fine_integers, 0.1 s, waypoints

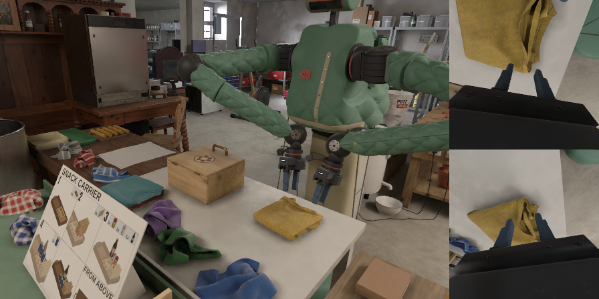R 448 157 74, 22 18 -96, -98 4 -22, 45. L 444 285 76, 25 -7 -96, -97 -3 -25, 44. Camera 1325 798 616, -60 -72 -35, -77 63 2
44839,15725,7438,-20018,20323,-379,4450,44437,28494,7606,-21358,20935,-3487,4375

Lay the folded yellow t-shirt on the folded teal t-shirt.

44844,15737,7024,-19915,20268,-438,4450,44368,28507,7194,-21357,20786,-3669,4375
